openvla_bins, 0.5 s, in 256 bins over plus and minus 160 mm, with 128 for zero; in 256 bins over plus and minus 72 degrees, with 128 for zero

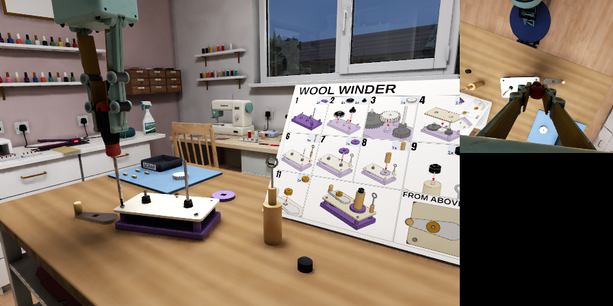R -221 -63 545, 4 97 22, -88 -7 47, 31. Base. Camera 270, -4 -97 -22

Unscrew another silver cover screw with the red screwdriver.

126 127 130 131 204 145 0 128 128 128
